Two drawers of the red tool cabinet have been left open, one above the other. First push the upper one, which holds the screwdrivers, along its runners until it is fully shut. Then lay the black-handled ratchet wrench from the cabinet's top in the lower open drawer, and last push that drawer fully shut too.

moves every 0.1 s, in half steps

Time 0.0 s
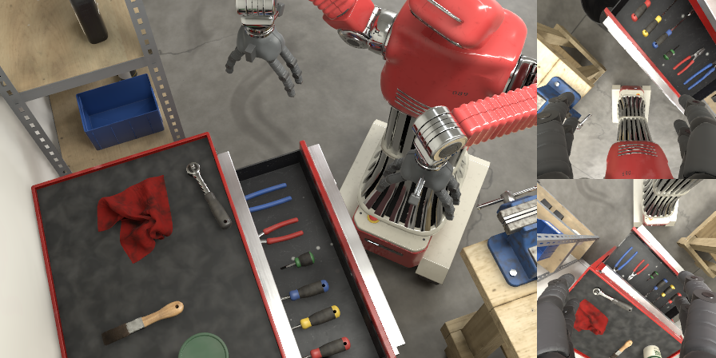C563 R485783459500600500590500455126t518426647i518574647m482574647r482426647e494762531 L562801395500600500411500545126t518574647i518426647m482426647r482574647e633765430

R501498501 L501498501
R494504495500494500500t500504500i500496500m500496500r500504500 L500512506500496503500t500496500i500504500m500504500r500496500
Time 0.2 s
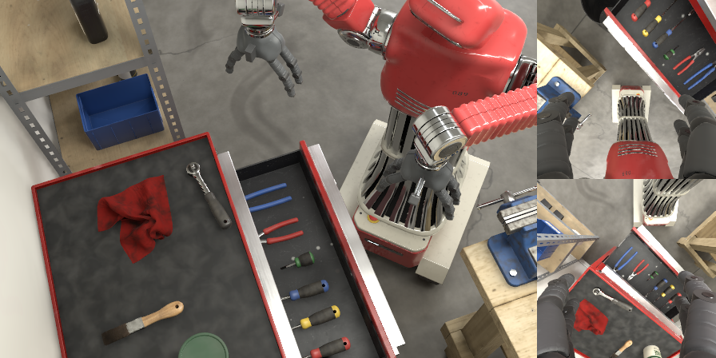C563 R484783459500600500590500456126t518426647i518573647m482573647r482427647e494762531 L562802395500600500410500545126t518574647i518426647m482426647r482574647e633765430

R484516482499486501500t500507500i500493500m500493500r500507500 L499534510499490507500t500493500i500507500m500507500r500493500e530504482
R476528473497480500500t500510500i500491500m500491500r500509500 L499552516497486509500t500490500i500510500m500510500r500490500e546512469
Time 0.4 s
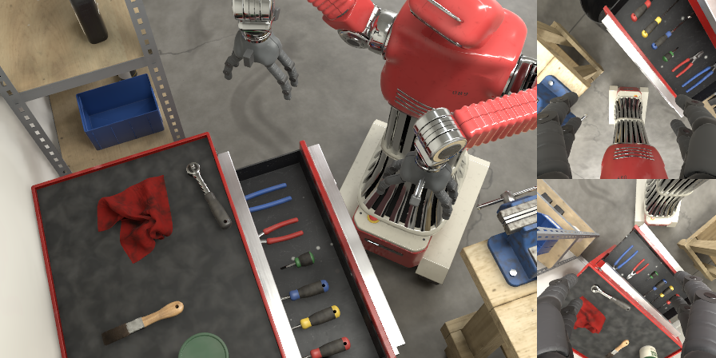C563 R482785457500600499592500461119t518432647i518568647m482568647r482432647e493763530 L562806397497600499409498541120t518568647i518432647m482432647r482568647e636765429

R473532470496478502500t500510500i500490500m500490500r500510500 L499560518499484510500t500490500i500510500m500510500r500490500e550518464
R471532470497478503500t500508500i500490500m500490500r500510500 L498560520500482511500t500492500i500510500m500510500r500490500e544518467
